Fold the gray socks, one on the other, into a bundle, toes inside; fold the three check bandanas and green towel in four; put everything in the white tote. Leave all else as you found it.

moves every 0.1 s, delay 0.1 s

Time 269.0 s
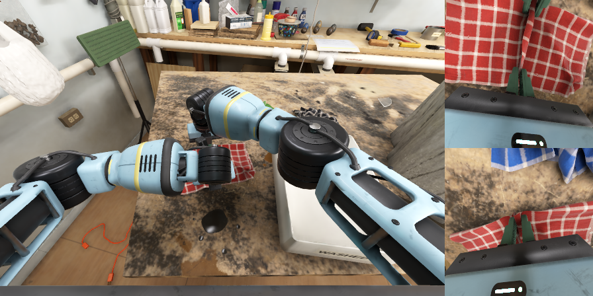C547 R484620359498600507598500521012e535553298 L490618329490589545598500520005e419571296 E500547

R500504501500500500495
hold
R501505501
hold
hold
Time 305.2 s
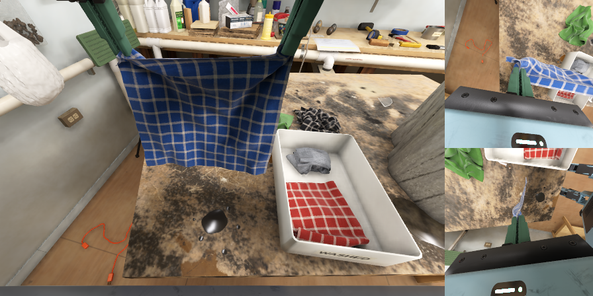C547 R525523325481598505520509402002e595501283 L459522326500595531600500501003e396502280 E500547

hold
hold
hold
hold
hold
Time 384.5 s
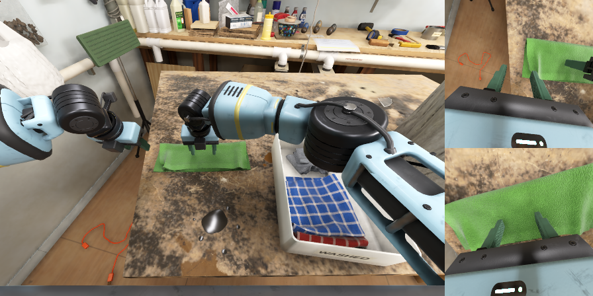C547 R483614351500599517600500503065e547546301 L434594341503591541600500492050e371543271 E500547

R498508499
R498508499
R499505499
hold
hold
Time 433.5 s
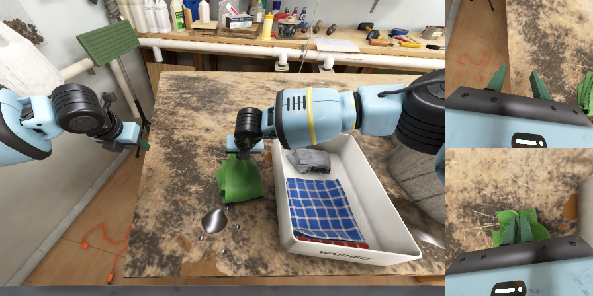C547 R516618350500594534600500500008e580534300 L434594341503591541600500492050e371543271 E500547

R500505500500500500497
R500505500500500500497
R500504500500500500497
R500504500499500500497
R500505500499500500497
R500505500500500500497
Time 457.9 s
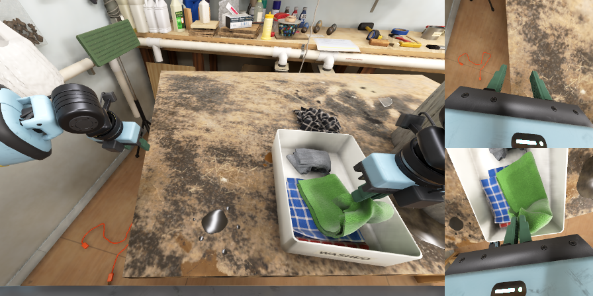C547 R572582291500599515600501495005e641532245 L434594341503591541600500492050e371543271 E500547

R509510502501492499500
R505509505502493500500
R503508509503496500500
R502508513503497500500
R501507517503497500500
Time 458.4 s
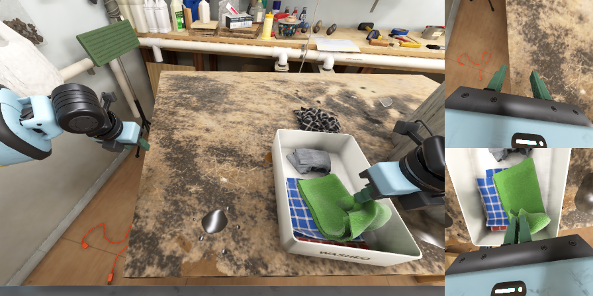C547 R576587294499598518600500506005e642535243 L434594341503591541600500492050e371543271 E500547

R501507519503497500500
R500508518503498500500
R500509517504498501500
R500509515503499501500
R499509514503499500500
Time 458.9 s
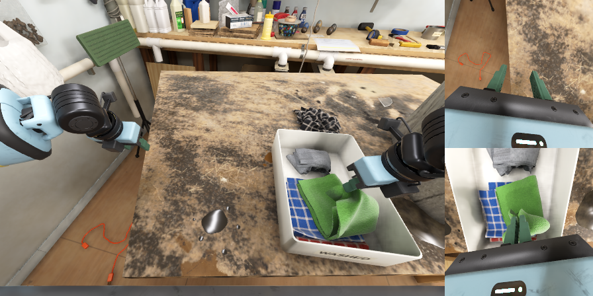C547 R576592303497597523600501510005e641536246 L434594341503591541600500492050e371543271 E500547

R498509515503499500500
R499510514e497499508
R499511513502499500500e498497507
R499511513503499500500
R499511513503500501500
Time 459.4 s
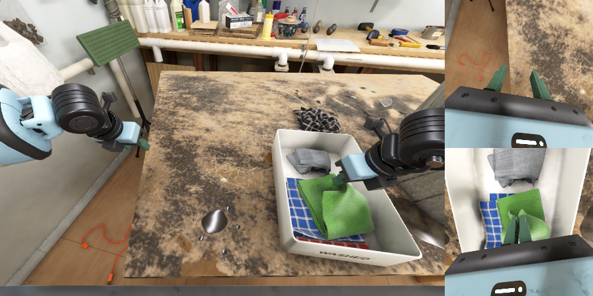C547 R575597310497596527599500511005e639536251 L434594341503591541600500492050e371543271 E500547

R499511513503500501500
R498512512503499500500
R498513511503499500500
R498513510503500500500
R499511508
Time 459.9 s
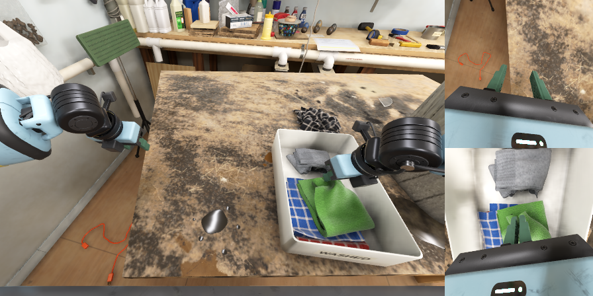C547 R575603317496595532599500512005e638537254 L434594341503591541600500492050e371543271 E500547

R500508506501500500500
R499505503
hold
R500500500
hold
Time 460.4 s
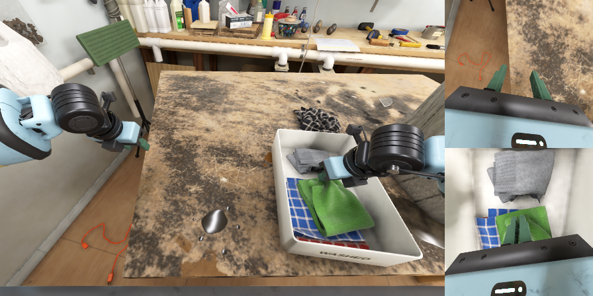C547 R574607319496594534599500511005e637538256 L434594341503591541600500492050e371543271 E500547

hold
R500502501
R500505502501500500500
R501508503
R501508502
R500505502
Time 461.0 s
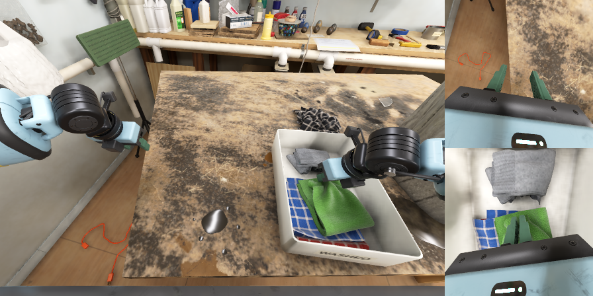C547 R575609320496594534599500511005e637539256 L434594341503591541600500492050e371543271 E500547

R500502501
hold
hold
R500501500
R500503500
R500505500
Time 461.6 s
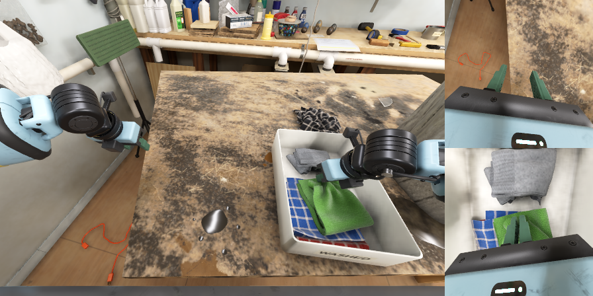C547 R575610320496594535599500511005e637539257 L434594341503591541600500492050e371543271 E500547

R500506500
R500506500
R500500500
hold
hold
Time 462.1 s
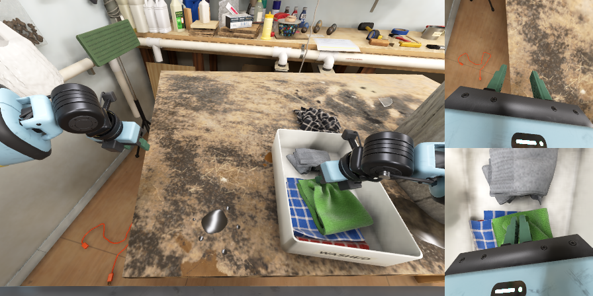C547 R575611320496594534599500511005e637540257 L434594341503591541600500492050e371543271 E500547

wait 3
R500500500500500500540
R500500500500500500540
R500500500500500500540
R500500500500500500540
hold
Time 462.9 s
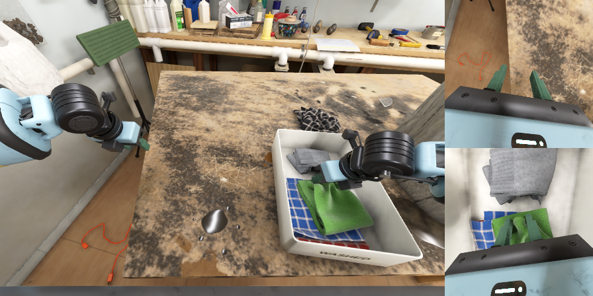C547 R575611320496594534599500511044e637540257 L434594341503591541600500492050e371543271 E500547

hold
hold
hold
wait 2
R500494500500500500492
R500487499
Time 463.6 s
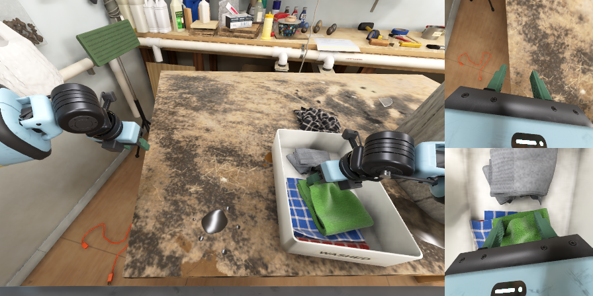C547 R575610320496594534599500511060e637540256 L434594341503591541600500492050e371543271 E500547

R500486495499500500500
R500489491498500500497
R501495486497500500500
R501501482
R501506485498500500500
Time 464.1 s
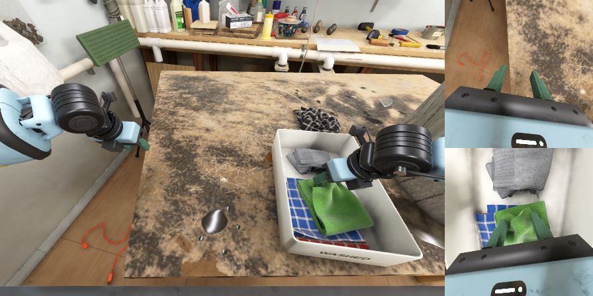C547 R575606314496595532599500511051e639539252 L434594341503591541600500492050e371543271 E500547

R501509491
R500507496
hold
hold
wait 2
R500503500
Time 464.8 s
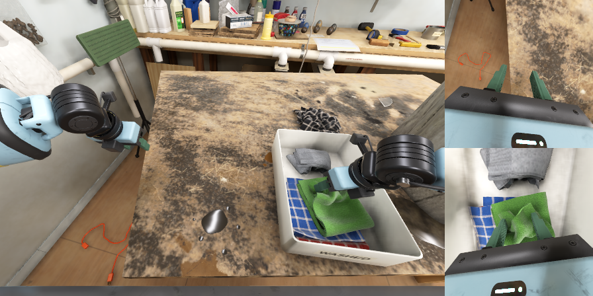C547 R575608312496595530599500511051e639540252 L434594341503591541600500492050e371543271 E500547

R500505500
R501505500
R501505500
R500505500
R500505500
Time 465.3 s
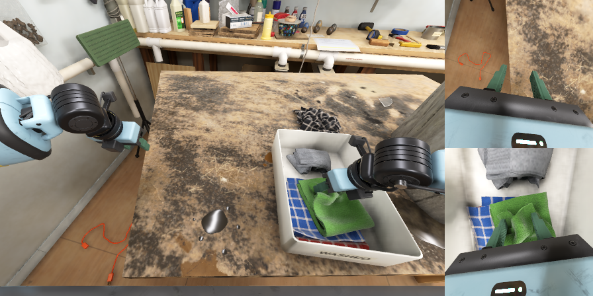C547 R575611312496595530599500511051e639541252 L434594341503591541600500492050e371543271 E500547

R500505500
R500505499
R500505499501500499500
R500500500500500500500
hold
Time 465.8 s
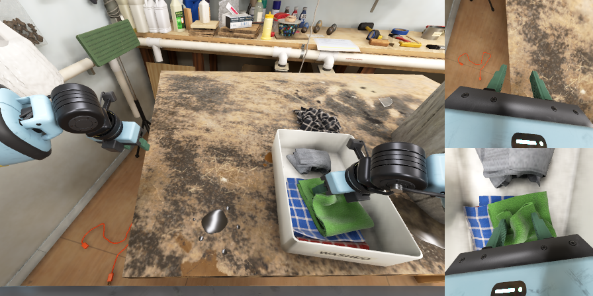C547 R575613312497595531599500511051e639541252 L434594341503591541600500492050e371543271 E500547

hold
hold
R500500500
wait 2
R500500502500498500500
R499500505501497499500
R499500506501497500500
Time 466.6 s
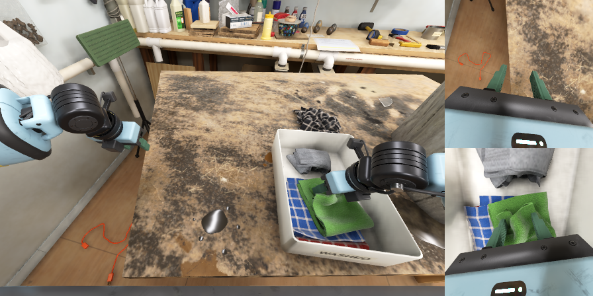C547 R575612312496595531599500513051e639541253 L434594341503591541600500492050e371543271 E500547

R499501506500497500500
R500501506500496500500
R499500506500496500500
R499500506500497500500
R499500506500497500500
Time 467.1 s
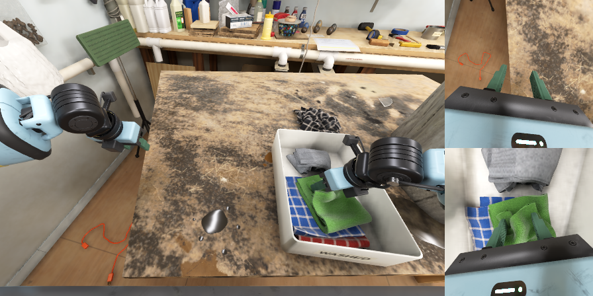C547 R575612315494595531598500519051e638541254 L434594341503591541600500492050e371543271 E500547

hold
R500501501500499500500
hold
hold
R500497501
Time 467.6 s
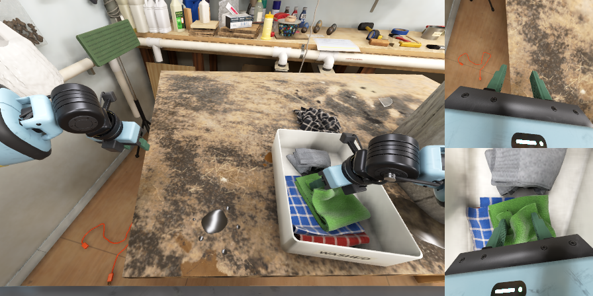C547 R574612317494595531598500522051e638541255 L434594341503591541600500492050e371543271 E500547

R500495502
R500495505
R499497508
R498498509
R497499508
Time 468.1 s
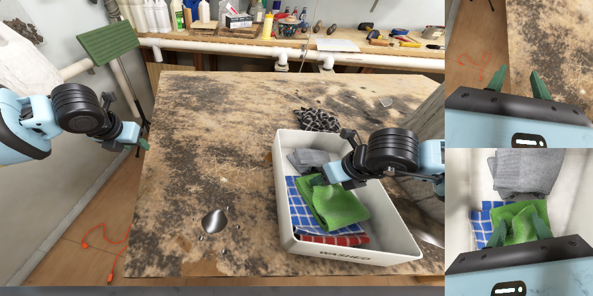C547 R574610320494595531598500522051e637540256 L434594341503591541600500492050e371543271 E500547

R498499508
R499499508
R499499508
R498500508
R499500505
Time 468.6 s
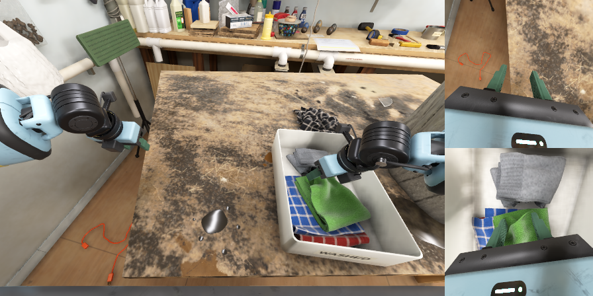C547 R573610324493595531598500521051e635540260 L434594341503591541600500492050e371543271 E500547

hold
hold
hold
R500493501498499500492
R499486503497498500500
R498482503497495499495
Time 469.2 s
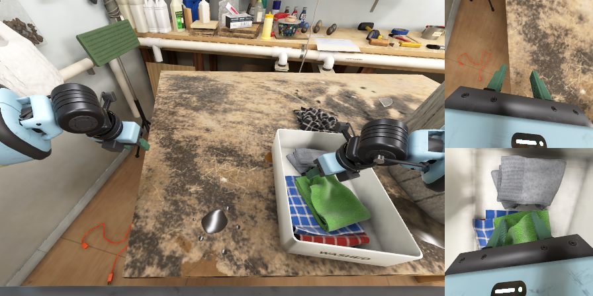C547 R573608325493596529597500522043e635539260 L434594341503591541600500492050e371543271 E500547

R498482500497492499500
R497483498497489499500e499491501
R497485497497486499500e498490501
R497489496497485498500
R496491496497485499500
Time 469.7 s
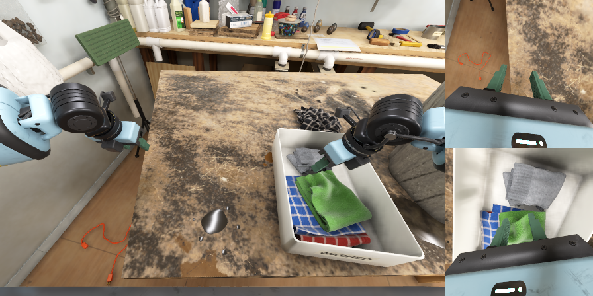C547 R572599324490597522591500541040e634535261 L434594341503591542600500492050e371543271 E500547

R497498494496485499500
R496497495498484499500
R496499494499484498500
R496500493499485498500
R495500494499486499500
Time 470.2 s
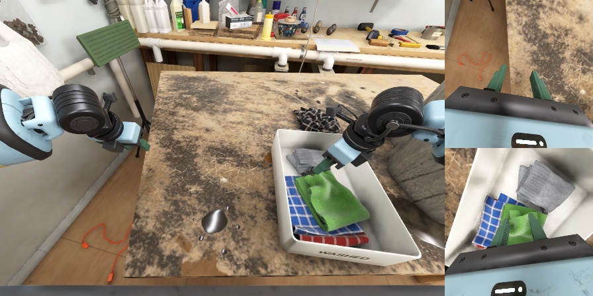C547 R570598321488598515576500565040e634535262 L434594341503591541600500492050e371543271 E500547

R496500495499490499500e500513502
Re501514501
hold
hold
hold
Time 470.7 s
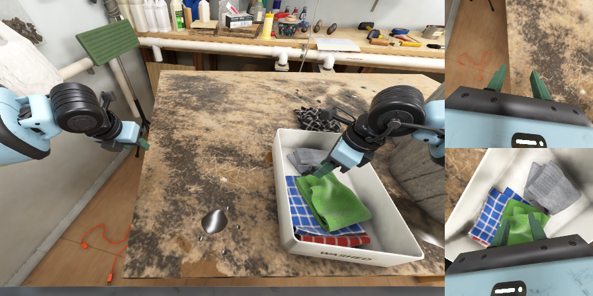C547 R568596319487598512568500574040e634537262 L434593340503591541600500492050e371543271 E500547

R500500500500505500500
R499500499499509500500
R499500498499513500500
R498500497499516499500
R498500497499518499500
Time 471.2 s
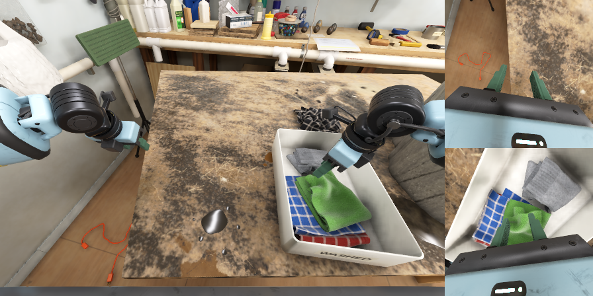C547 R568597319489599513578500563040e633537262 L434593340503591541600500492050e371543271 E500547

R499500498498518500500
R499500498498517500500
R499500497499517499500
R499500497499517499500
R499500497498517500500
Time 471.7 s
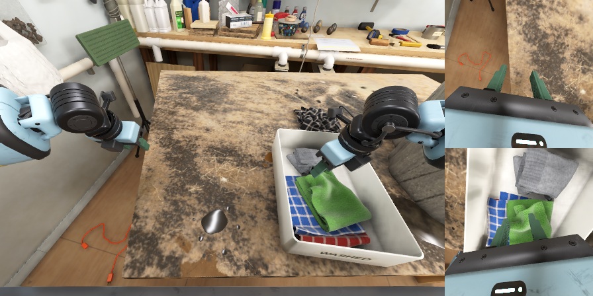C547 R568597317495599513594500534040e632537264 L434593340503591541600500492050e371543271 E500547

R499500497498517500500e498496503
R499500497499517499500
R498500497499517499500
R498500497498518500500
R499501497498518501500
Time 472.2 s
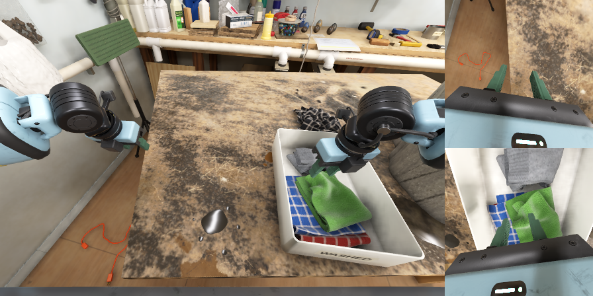C547 R567596315500599511600500502040e631536266 L434593340503591541600500492050e371543271 E500547

R499501497498517501500
R498500497498517501500
R497500497499517501500
R498500497499517501500
R498501497498517501500e498497502
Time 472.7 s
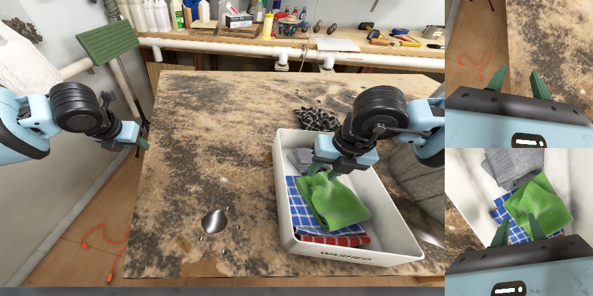C547 R566596314501600508595501470040e630536267 L434593340503591541600500492050e371543271 E500547

R498501497498517501500
R498501497498517501500
R499502496498517500500
R499500497499517500500
R498501497499517501500
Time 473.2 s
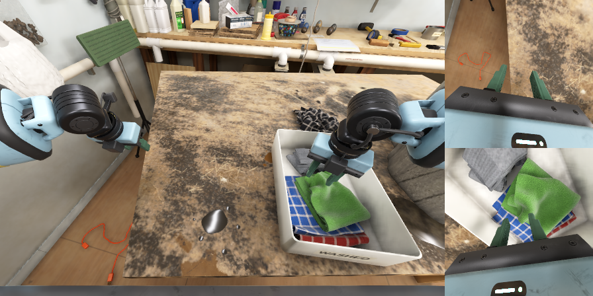C547 R565598312502600504581500441040e629537269 L434594341503591541600500492050e371543271 E500547

R498502497499517501500
R499502497498517501500
R499502496498517501500
R499504497499518501500e500499500
R499506497500517501500e501500499
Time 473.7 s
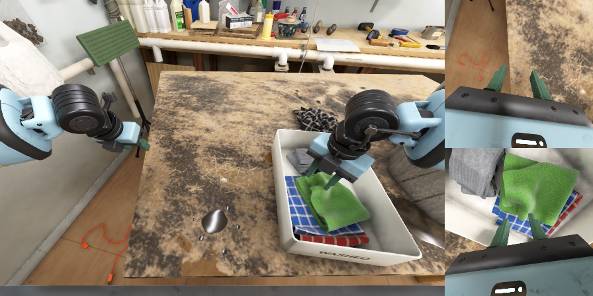C547 R564599311501600501558500418040e629537269 L434594341503591541600500492050e371543271 E500547

R500509498500516501500e501502499
R500511498500514501500
R500513498500508501500
R500513499
R500509499
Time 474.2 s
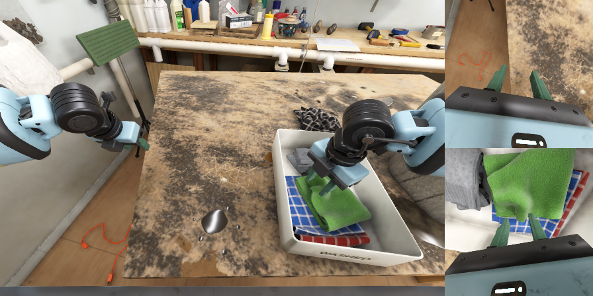C547 R564604309500600500537500407040e629539269 L434593341503591541600500492050e371543271 E500547

R500503500
hold
hold
R500502500
R500504501
R499506501
